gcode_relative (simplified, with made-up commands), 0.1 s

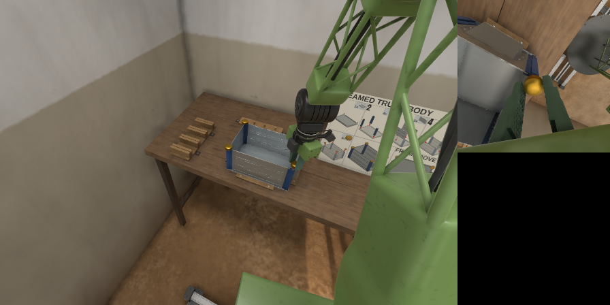R 526 128 148, 0 0 -100, -81 -59 0, 27. Camera 17 217 706, 66 19 -73, 28 -96 0

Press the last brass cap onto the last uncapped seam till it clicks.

G91 G1 X0.0 Y0.0 Z0.0 A0.0 B0.0 C0.0 S0.0
